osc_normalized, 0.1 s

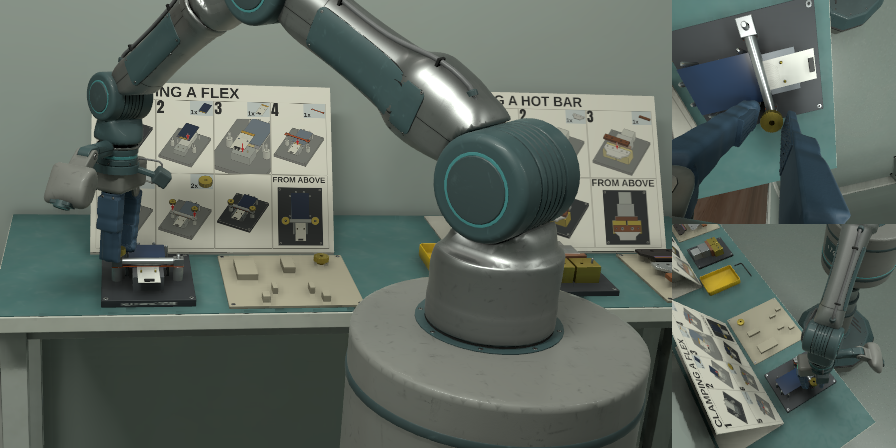R 581 401 63, -6 5 -100, -84 54 8, 31. Camera -1053 498 727, 90 -25 -34, -24 -97 7

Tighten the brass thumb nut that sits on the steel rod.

[-0.002, -0.023, -0.002, -0.003, 0.001, 0.347, 0.30]
